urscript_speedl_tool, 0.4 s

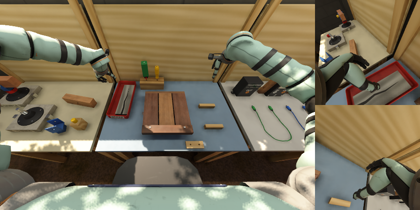R 307 360 480, -1 100 -1, 32 1 95, 71, tips 12 -3 105, 18 81 106, 3 81 106. L -291 428 501, 30 86 40, 95 -32 -3, 55, tips 13 -6 105, 18 -73 105, 4 -73 105. Base. Head 0 52. Camera 1457, 0 81 58, 100 0 0

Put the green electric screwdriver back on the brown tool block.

speedl(in_tool([0.000, 0.000, 0.000, 0.00, 0.00, 0.00]), a=5) # right
rq_move(28) # right
set_thumb([0.000, 0.000, 0.000]) # right
set_index([0.000, 0.000, 0.000]) # right
set_middle([0.000, 0.000, 0.000]) # right
speedl(in_tool([0.043, 0.019, -0.097, 0.00, 0.00, 0.00]), a=5) # left
rq_move(80) # left
set_thumb([0.000, 0.000, 0.000]) # left
set_index([0.000, 0.000, 0.000]) # left
set_middle([0.000, 0.000, 0.000]) # left
set_base([0.000, 0.000, 0.000])
set_head([0.00, 0.00])
